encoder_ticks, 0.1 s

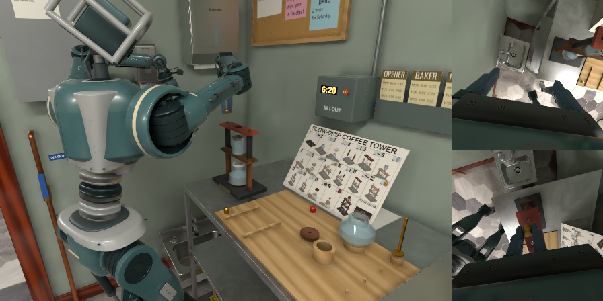R joints 105 3 -92 49 -78 100 -18, 566 -24 338, -1 0 -100, 91 -42 0, 18. L joints 136 45 -130 97 -60 66 -164, 511 226 348, 24 -19 -95, -40 -91 8, 110. Torso joints 438. Base. Camera -385 -722 566, 76 56 -33, 59 -81 -2
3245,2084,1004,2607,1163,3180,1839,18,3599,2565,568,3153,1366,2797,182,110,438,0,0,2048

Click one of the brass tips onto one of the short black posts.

3226,2085,996,2615,1152,3157,1842,9,3599,2566,568,3153,1366,2797,181,110,439,0,0,2048
